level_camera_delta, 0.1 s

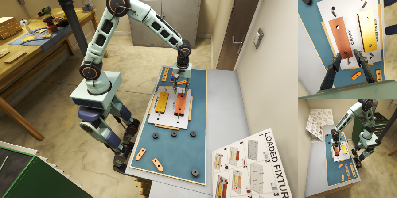R 141 675 712, 0 100 0, -97 0 25, 49. Base. Camera 786, -6 72 69, 100 8 0

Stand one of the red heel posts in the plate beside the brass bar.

R501500560500500500489 B500500500
